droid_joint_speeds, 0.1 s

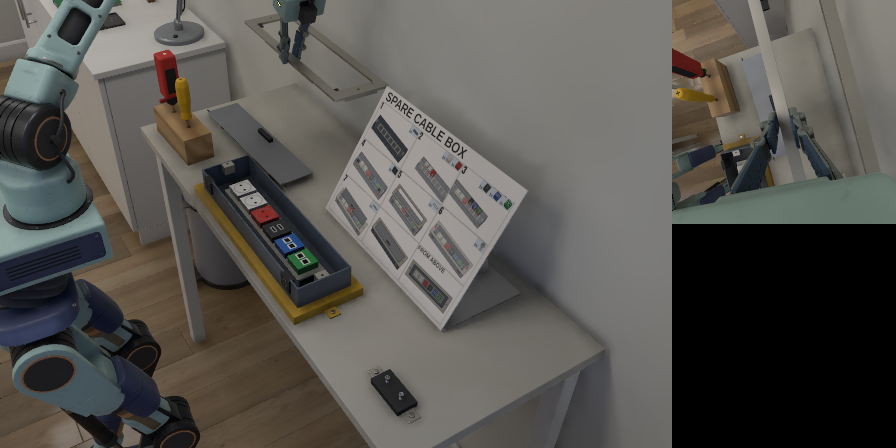R joints -37 51 -48 67 57 80 79, 627 232 258, 0 36 -93, 100 -1 0, 20. Torso joints 385. Base. Camera -25 -1100 974, 39 67 -64, 87 -50 0

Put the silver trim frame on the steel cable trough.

[-0.34, -0.58, -0.16, 0.72, -0.27, -0.09, -0.15, 1.00, 0.000, 0.000, 0.000, 0.00]
